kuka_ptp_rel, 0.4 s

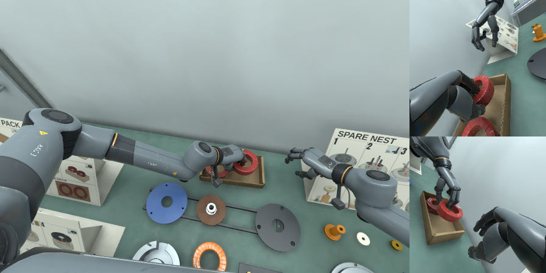R joints -13 75 -28 108 -26 11 79, 472 -276 141, 29 24 -93, 73 57 38, 35, tips 17 21 123, 26 72 125, 6 72 125, -13 40 66. L joints 62 41 -104 100 -9 -22 89, 480 -73 88, 12 -19 -98, -57 79 -22, 18, tips 18 -33 123, 25 -67 125, 6 -68 125, -14 -43 56. Torso joints 820. Base. Head 6 52. Camera 126 7 717, 61 6 -79, 10 -99 0

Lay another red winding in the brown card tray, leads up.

R: PTP_REL {A1 0.20, A2 0.07, A3 -0.14, A4 -0.04, A5 -0.01, A6 -0.02, A7 0.12}
R: GRIP(34.3)
L: PTP_REL {A1 1.20, A2 -1.68, A3 -0.58, A4 -1.45, A5 1.17, A6 1.93, A7 -1.48}
L: GRIP(3.2)
